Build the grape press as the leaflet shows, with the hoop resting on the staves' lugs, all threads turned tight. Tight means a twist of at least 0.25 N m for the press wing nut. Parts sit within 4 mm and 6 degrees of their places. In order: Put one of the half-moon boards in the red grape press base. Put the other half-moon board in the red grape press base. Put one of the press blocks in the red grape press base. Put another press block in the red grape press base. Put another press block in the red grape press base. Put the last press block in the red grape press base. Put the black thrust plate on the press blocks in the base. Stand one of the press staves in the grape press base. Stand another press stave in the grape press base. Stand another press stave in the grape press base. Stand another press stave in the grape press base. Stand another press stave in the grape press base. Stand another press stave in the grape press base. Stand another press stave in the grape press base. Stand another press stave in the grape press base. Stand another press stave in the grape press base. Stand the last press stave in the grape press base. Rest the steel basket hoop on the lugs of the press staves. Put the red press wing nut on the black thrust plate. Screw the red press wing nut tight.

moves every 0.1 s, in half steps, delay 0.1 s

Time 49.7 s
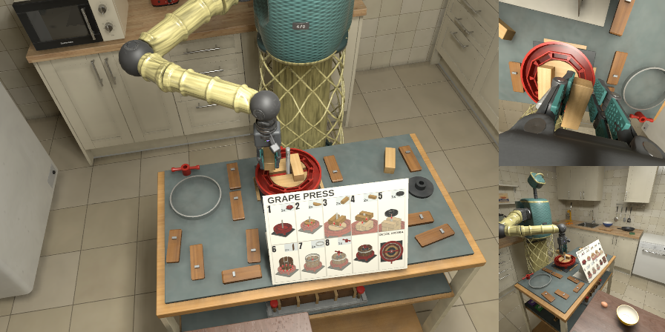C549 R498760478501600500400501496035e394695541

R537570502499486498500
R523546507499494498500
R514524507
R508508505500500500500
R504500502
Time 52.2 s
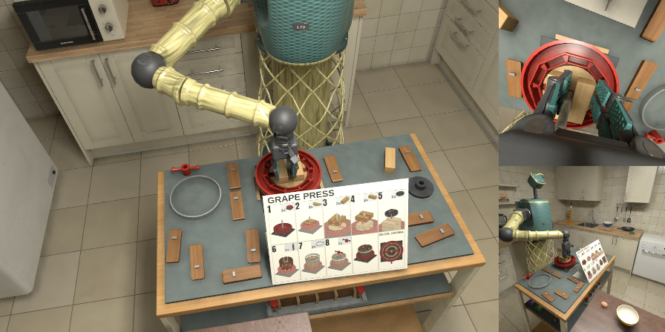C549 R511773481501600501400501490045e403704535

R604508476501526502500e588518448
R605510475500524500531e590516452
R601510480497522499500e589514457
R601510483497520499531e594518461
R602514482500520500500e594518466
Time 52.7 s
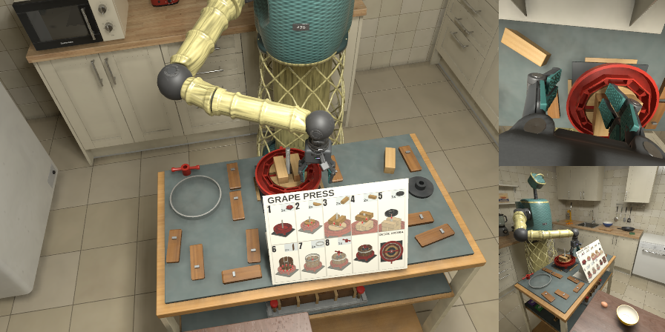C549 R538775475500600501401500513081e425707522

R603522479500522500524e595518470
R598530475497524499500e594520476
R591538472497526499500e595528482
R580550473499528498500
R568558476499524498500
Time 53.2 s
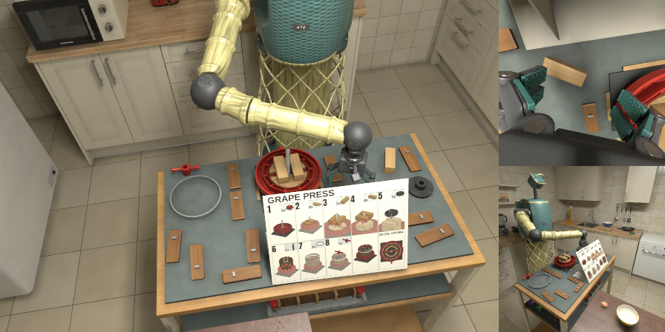C549 R564783468500600501406499534112e451712514

R540552484497514499500
R514542496
R498524501
hold
R499502498500500500500
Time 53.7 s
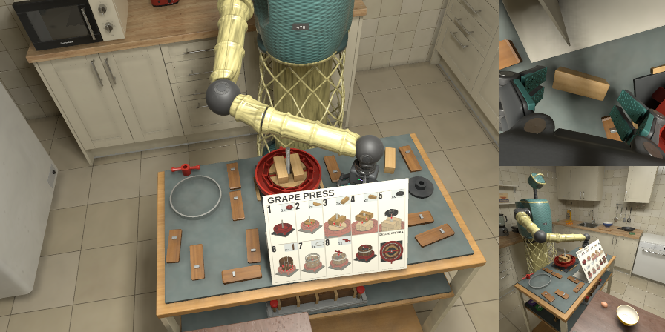C549 R571793465500600500410500543112e463719514

hold
hold
hold
hold
hold
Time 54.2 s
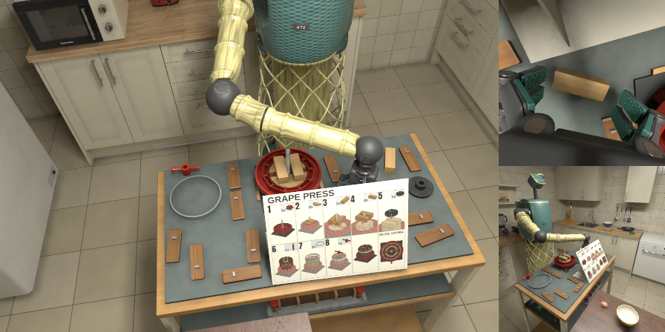C549 R571794465500600500410500543112e463719514

R503516501
R503532501499498498500
R502536499
R500528500e503520505
R501516502
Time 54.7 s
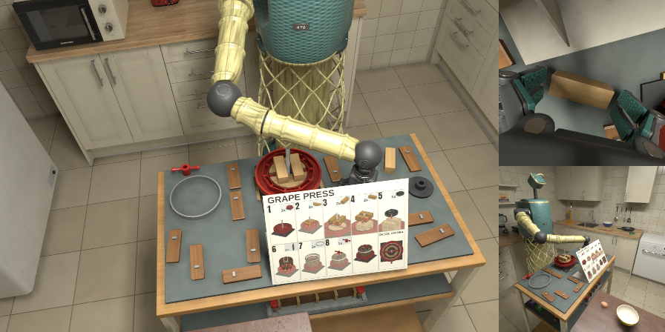C549 R572800465500600500409500542112e463721514

hold
hold
R500498500500500500477
hold
hold
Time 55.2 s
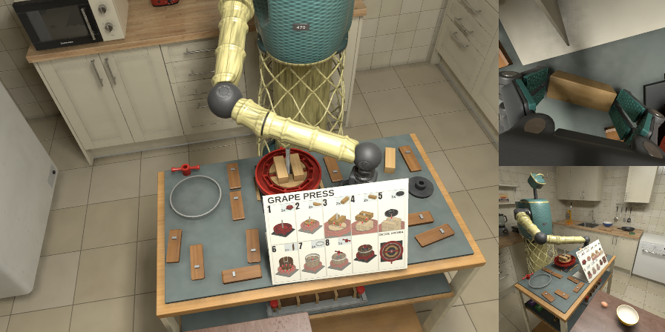C549 R572801465501600500409500542103e464723515

hold
hold
hold
R498472501
R491442504500496500500
R467424507500486500500
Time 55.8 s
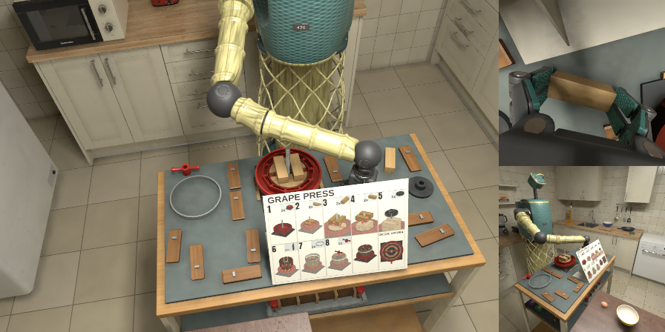C549 R571797465501600500409501542099e463722514

R440426514500476500500e432460501
R424426518500472500500e417464508
R417434522503472501500
R416440528503476501500
R415444531503478501500
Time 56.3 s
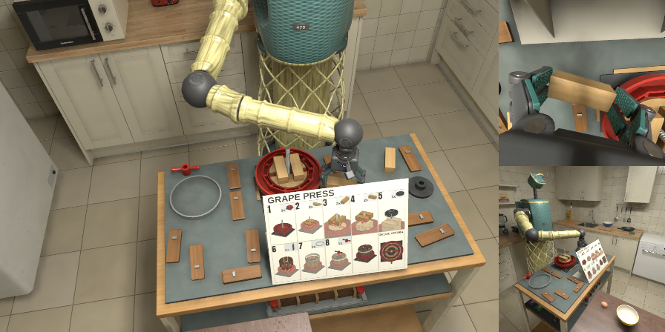C549 R554778470501600500402501521099e445711516

R412446530503480501500e415472526
R411452531503480501500e415476531
R407460529501478502500e416476535
R405466525501476502500e412474540
R404482524503474501500e415484545
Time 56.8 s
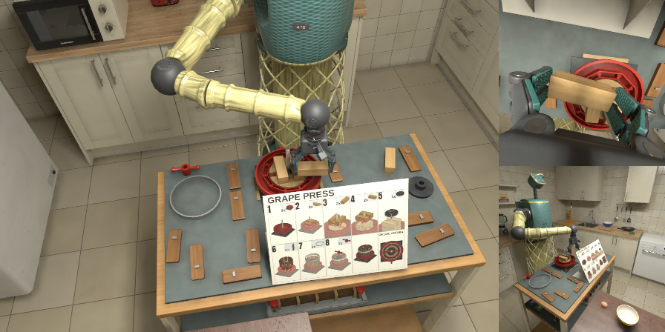C549 R530765478501600500400501501099e421702523

R409500521503474501500e427496545
R441516516e449500532
R479528516501494502500e483510514
R501522509
R504510502
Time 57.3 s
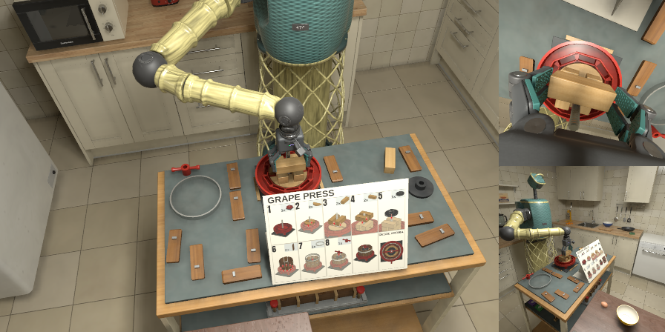C549 R514768483500600501401501486099e405701533

hold
hold
hold
hold
hold
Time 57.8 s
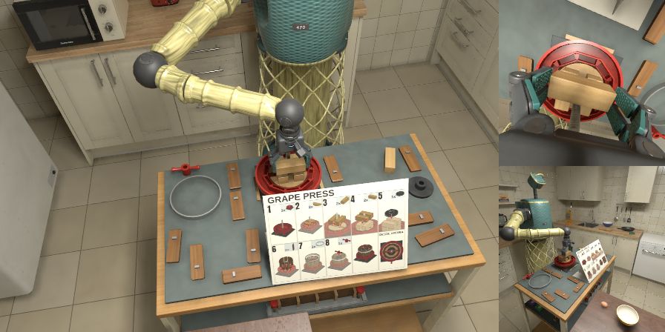C549 R514768483500600501401500486099e405702533

hold
R498510508
R499522513499502498500
R499524510
R499518506
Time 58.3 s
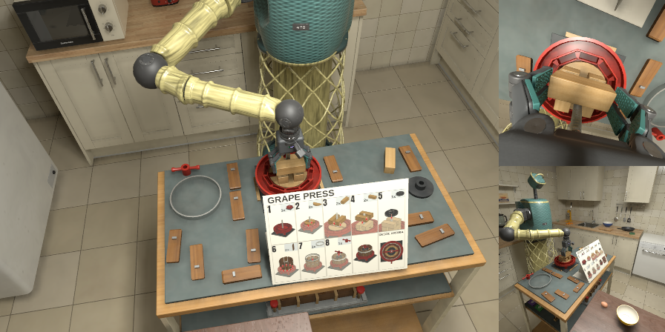C549 R514772485501600501401501487099e405703534

R499510503
hold
hold
R500500500500500500511
hold
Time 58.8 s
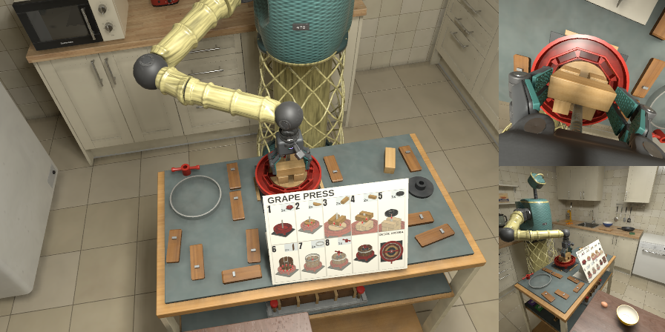C549 R514773485501600501401501487100e404704534

hold
hold
R503494501
R509472496
R523452492e516480485
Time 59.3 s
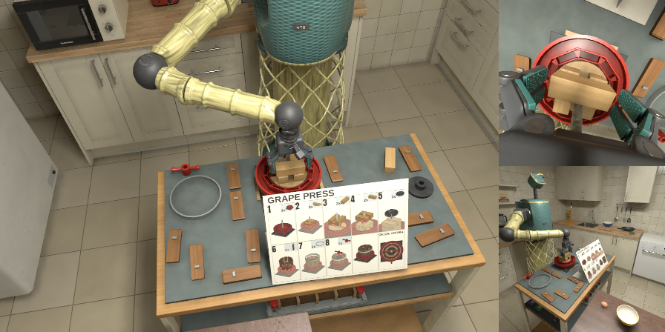C549 R514773485501600501401501487111e404704534

R556454483500504500500e549488466
R589472479501508502500e576496451
R607492489501510502500e586500449
R609504511500510500491e586508457
R603510531497510499500e582514464
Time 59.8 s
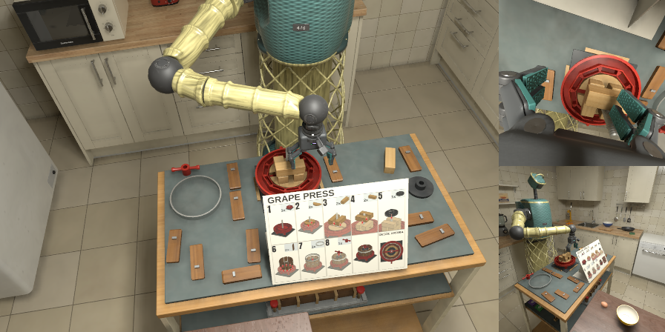C549 R534765481500600502400500493111e419701524

R599516543497510499479e576518470
R596522550500508500500e572522475
R596524553502508499488e574524479
R595524556500510500500e574526481
R591522556499510498486e577524484
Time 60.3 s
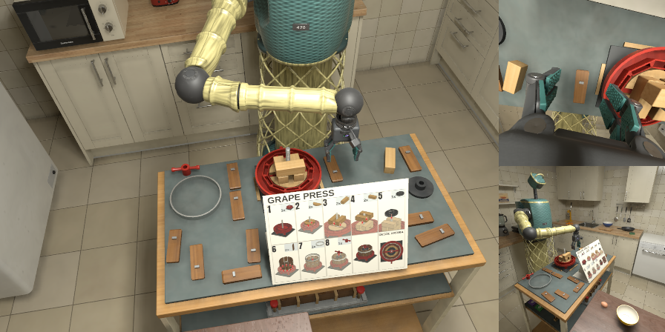C549 R561770494500600501400500502077e440706516

R592524558499510498500e581526486
R591524553500510500487e583526489
R593524552500510500500e587526492
R594522554500510500500e589524495
R595524556499512498500e590526499
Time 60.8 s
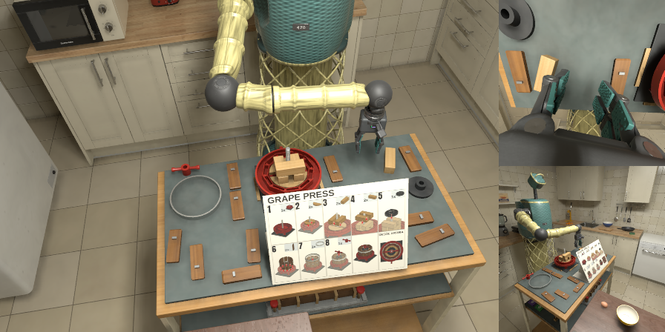C549 R586777508500600500401500511054e463713512

R594524551499512498500e592524503
R591530549500512500500e590526507
R579534542500512500500e579530511
R549538525
R516538511
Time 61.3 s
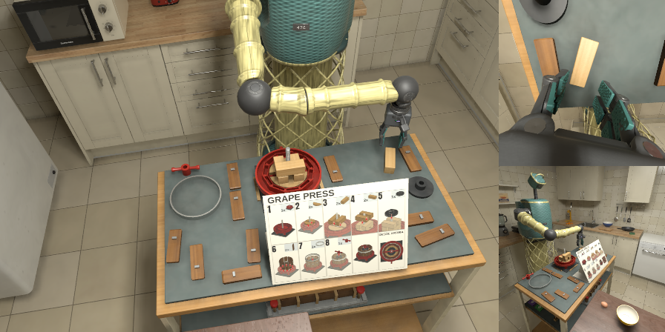C549 R610785520499600500403499522054e488720513

R497526499
hold
R500500500
R501500502
hold
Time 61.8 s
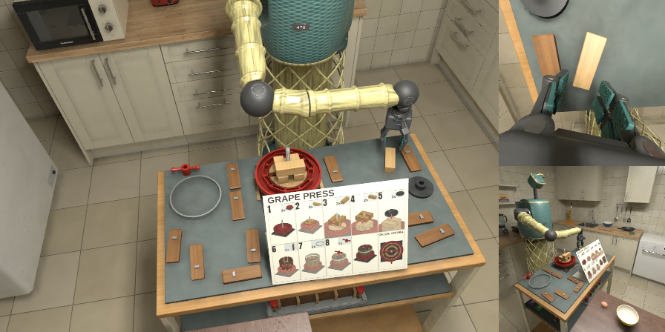C549 R610789521500600500403500522054e490723514

hold
hold
R500500500
R500510500
R499526498500498500500
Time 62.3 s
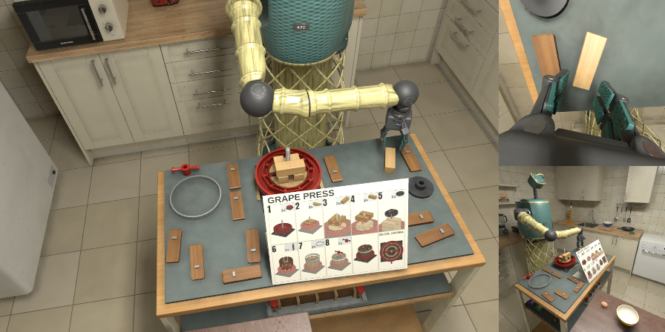C549 R610789521500600500402500522054e490723514

R498534497
R499534498
R500524500
R500510500
hold
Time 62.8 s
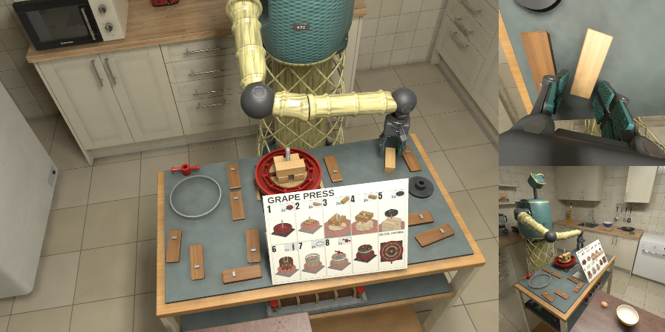C549 R610797520500600500402500521054e490726515

R500500500499498498471
hold
R500498500500500500500
hold
R500500500
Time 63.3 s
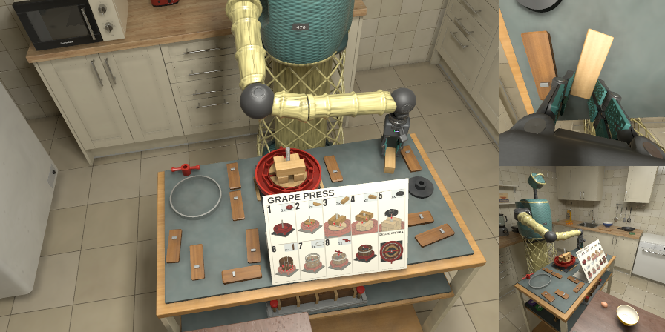C549 R610797520501600500402501521035e490726515

hold
hold
R497470499500502500500e493494497
R488444500500504500500
R457442496500516500500
R425454498500528500500
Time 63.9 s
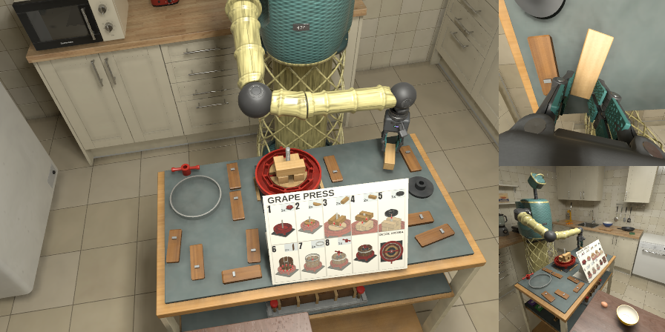C549 R608790520501600500403501523035e488724514

R408460502502534499500e408492497
R406464508503536501500e410500503
R409466513501536502500e412500507
R411466517501536502500e413496508
R411466517501536502500e415494512
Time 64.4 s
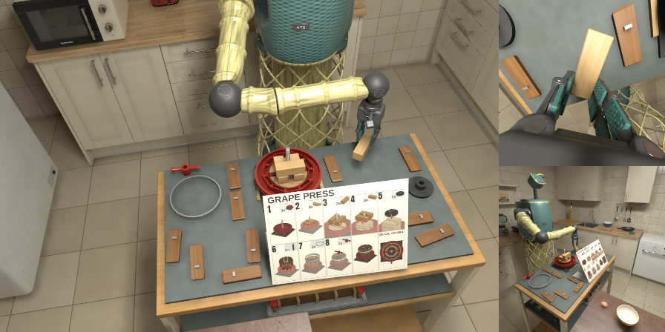C549 R584779522501600499415501553035e465721514

R409466513503536501500e413492516
R411468505503536501500e414488517
R411468498501538502500e411490521
R411470488501536502500e414490525
R412470481501536502500e416488528
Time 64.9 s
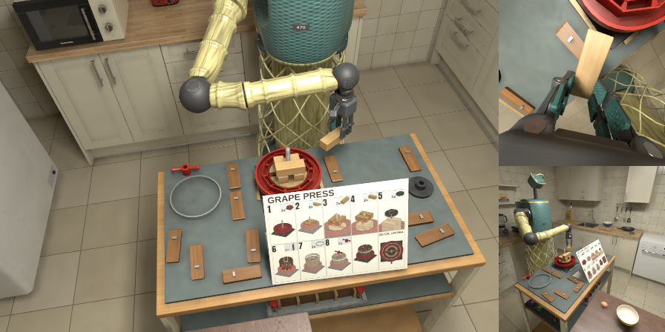C549 R559770524501600500438501579035e441719519

R411472469501536502500
R414474458501536502500
R415476450503536501500e424482534
R418478443500536500500e424486537
R419482440500534500500e433486536
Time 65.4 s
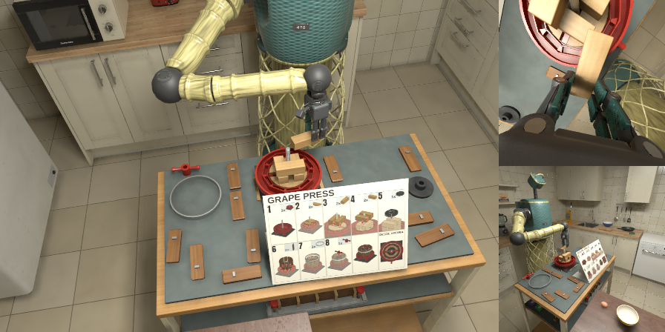C549 R536763513501600501468500595035e418715528

R427490445500530500500e445488533
R454508461498518501500e466496522
R483524478499506503500e491508508
R499520491
R502508496
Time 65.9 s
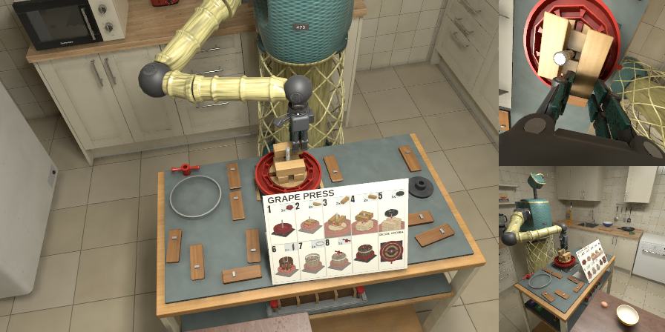C549 R523764503501600501486499599035e406714535

hold
hold
hold
hold
hold
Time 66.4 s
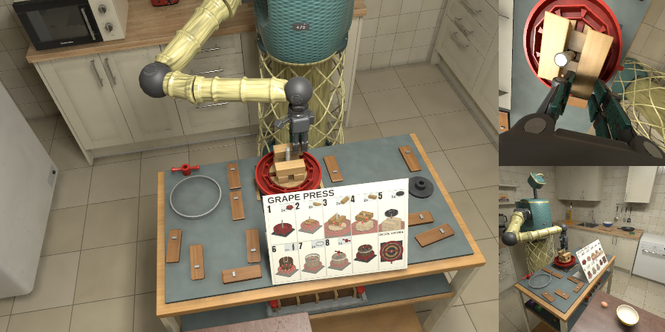C549 R523765502501600501485500599035e406714535

hold
R496510493498500501500
R491522487
R492524488
R497518495498500501500
R502510499
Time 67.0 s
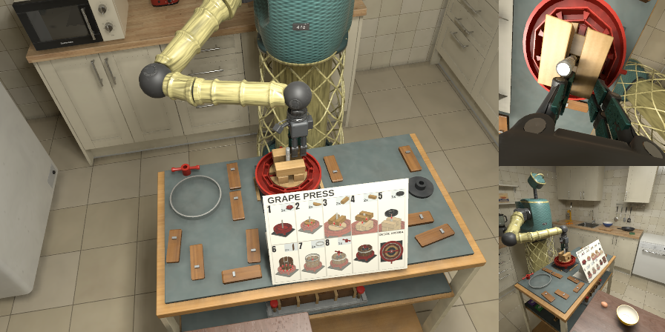C549 R521769500500600500485500599035e406715536

R503502501
hold
hold
R500500500500500500510
R501500502500500500509
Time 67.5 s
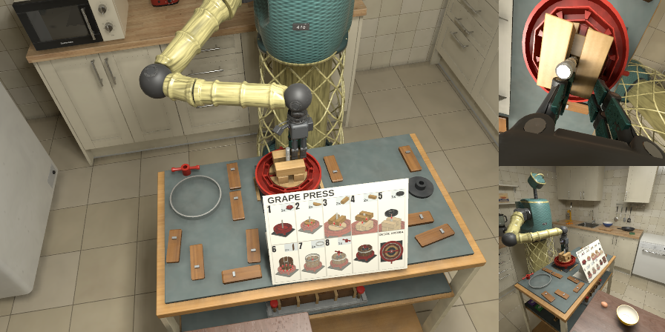C549 R521770500500600499485501599035e406715536

hold
hold
R502496499
R509476499500504500500
R522460498500508500500e518488484
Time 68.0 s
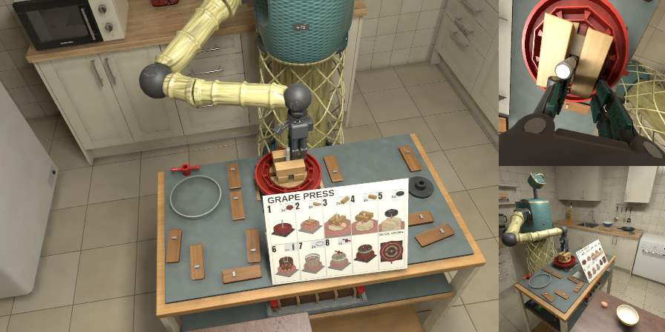C549 R521770500500600499485501599045e406715535

R554474492500520500500e549502469
R583500485501532502500e579518456
R600516481501536502500e594526454
R601520483500536500500
R597520485499536498500
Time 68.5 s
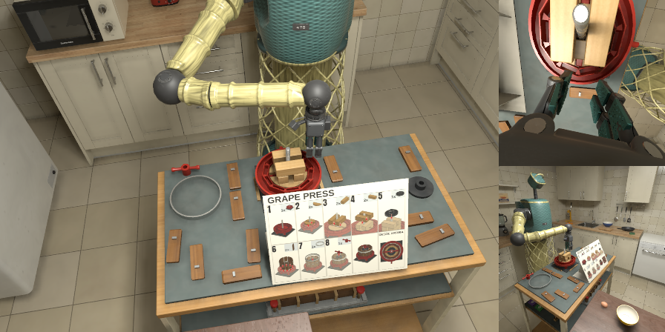C549 R538766497499600500507500600045e421717527

R596518486499538498503e590524471
R596520483499538498500e594528476
R600520481499536498504e596524479
R599520484499536498500e595520482
R597520485499536498500e596520486
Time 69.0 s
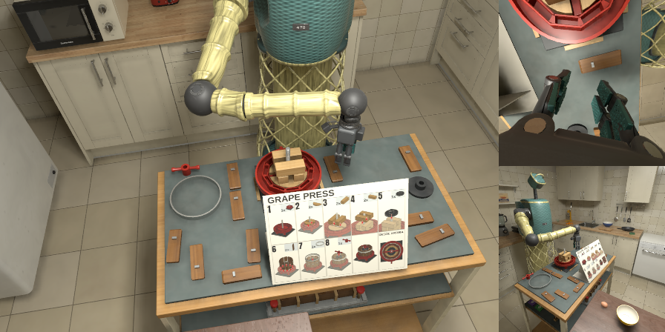C549 R564771492500600500540500591050e447723518

R599520484499536498500e596520491
R598520482499538498505e598518494
R598520482497538499500e596516498
R599520484497536499500e598514501
R597520485499536498500e599512506
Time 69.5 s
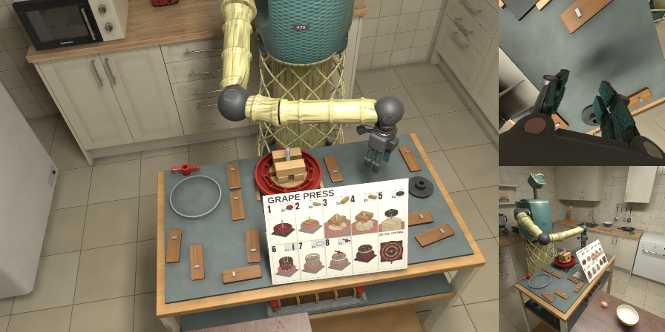C549 R591777488500600501569500572055e474728515

R596520483499536498500e599510510
R596520483497536499500e599504513
R596522483497536499500e601504516
R592528484497536499500e599506522
R581536486499532498500
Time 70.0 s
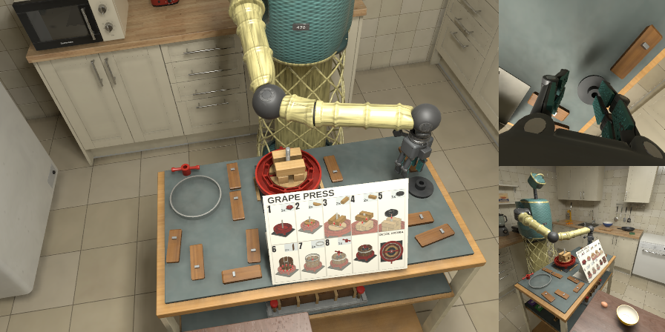C549 R617782483500600501590500545055e502730518

R548538490499518498500
R516536495497506499500
R498526497
hold
R500502500
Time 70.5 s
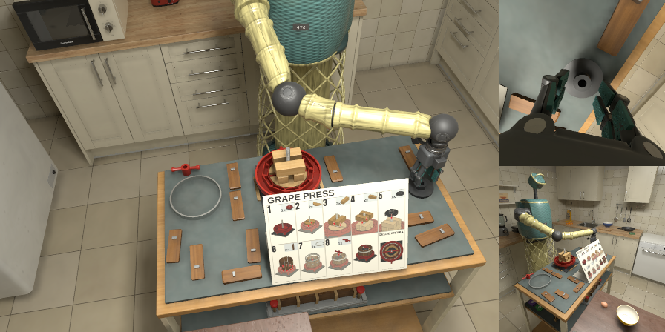C549 R629791481500600500595500530055e516732522

hold
hold
hold
hold
hold
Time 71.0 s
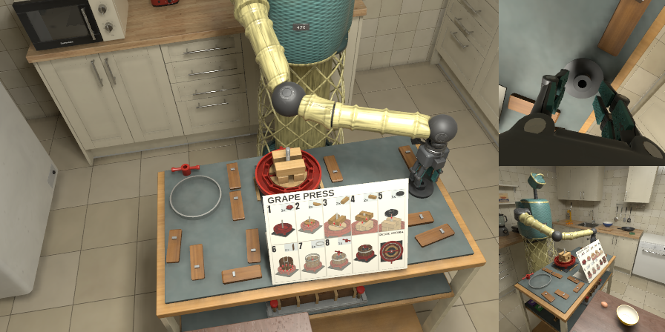C549 R629792481500600500595500531055e515732522

R499518503
R498536504
R497538502
R498530501
R501518502
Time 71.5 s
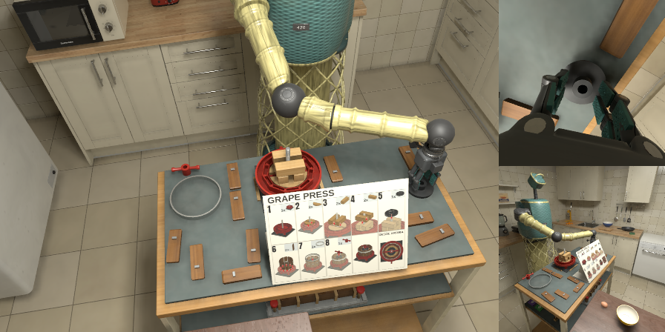C549 R628797481500600500595500531055e515734523

hold
hold
R500498500500500500469
hold
hold
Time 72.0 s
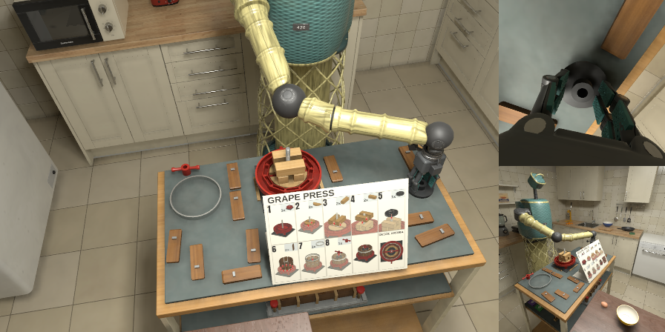C549 R628800481500600500595500531051e516735524

hold
hold
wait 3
R496472500
R487442501500504500500
R458428505500514500500e448488481
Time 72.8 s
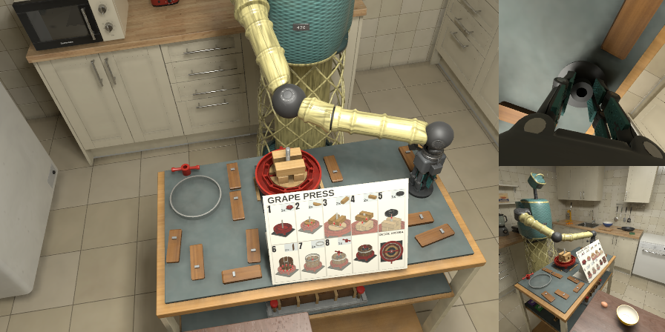C549 R628798481500600500595500531033e515735523

R427428511500522500500e419500481
R409432511500526500500
R407438510500528500500
R408444512502530499500
R408446512503530501500
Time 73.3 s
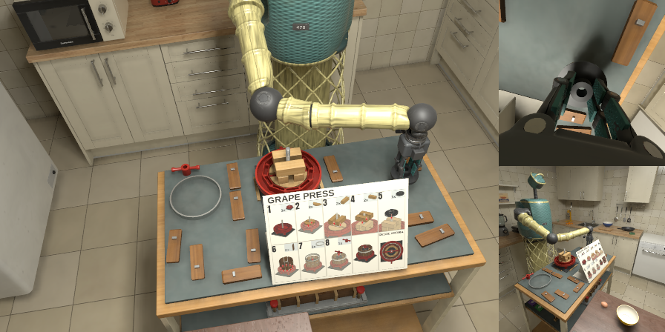C549 R610781484500600499599500511033e495733518

R405444511501532502500e405472485
R405446511500532500500e398442478
R405448511500534500500e398438482
R403450512501534502500e403452493
R402450513501536502500e401444497
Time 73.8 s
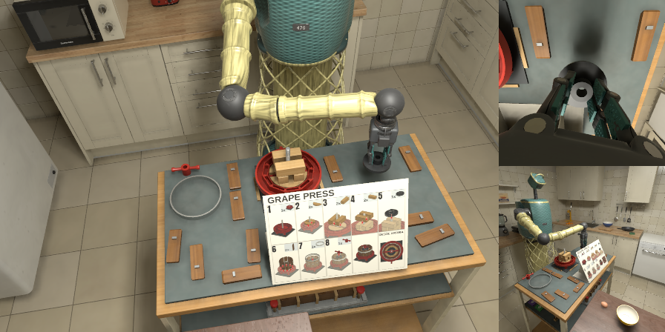C549 R585768487501600499598499482033e468725515

R400450512501536502500e400446503
R401452509500536500500e407460510
R402454510502536499500e402446513
R401454509503536501500e404442517
R400454507501538502500e409464525
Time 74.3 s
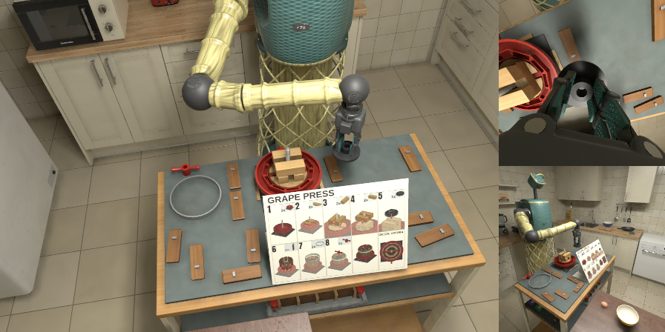C549 R558756491500600499587499451033e441712517

R400458507501538502500
R399462505500536500500e410456534
R396464500500536500500e402440539
R396466498500536500500
R396474498501536502500
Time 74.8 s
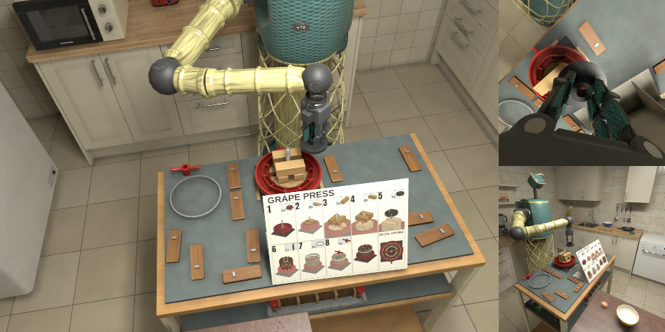C549 R531746492500600499565499424033e416701526

R406484498501532502500
R441504497500520500500
R480522499e487518513
R502520499e501516502
R504506500
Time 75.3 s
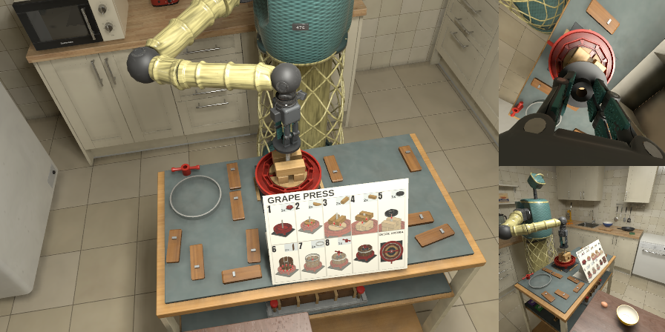C549 R512746492500600499547500412033e401699536

R501498502
hold
hold
hold
hold
